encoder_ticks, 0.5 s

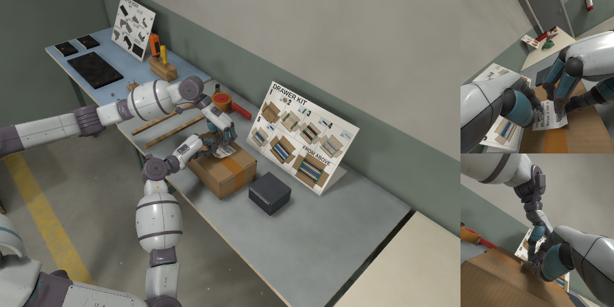R joints 69 30 -49 117 -21 -67 62, 823 -53 142, 74 1 -67, 67 -1 74, 0, tips 22 49 153, 29 65 155, 5 68 154. L joints 97 18 -50 71 79 -70 -31, 897 -55 136, 7 -14 -99, -34 93 -16, 0, tips 21 -50 153, 30 -65 155, 6 -63 154. Torso joints 390. Base. Camera 336 -790 1009, 44 55 -71, 78 -63 0
2828,2390,1489,3376,1809,1288,2757,0,22,49,153,29,65,155,5,68,154,3150,2251,1480,2855,2942,1255,1693,0,21,-50,153,30,-65,155,6,-63,154,390,0,0,2048

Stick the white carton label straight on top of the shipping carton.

2829,2390,1489,3372,1810,1291,2757,1,21,54,152,30,62,154,6,67,154,3138,2243,1479,2832,2940,1268,1671,0,24,-71,144,29,-50,148,6,-57,151,390,0,0,2048
